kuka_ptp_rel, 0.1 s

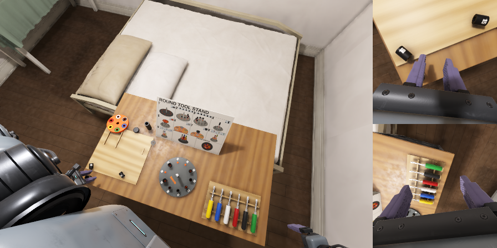R joints 78 82 -108 123 -65 -17 -8, 300 -400 318, 0 0 -100, -71 -71 0, 94. L joints -27 63 -94 73 52 -4 -107, -78 487 74, 37 -7 -92, -17 -98 0, 36. Torso joints 744. Base. Camera 204 34 1012, 29 22 -93, 61 -79 0

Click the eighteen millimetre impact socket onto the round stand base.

L: PTP_REL {A1 -0.06, A2 -0.04, A3 -0.02, A4 -1.60, A5 -1.90, A6 0.66, A7 1.49}
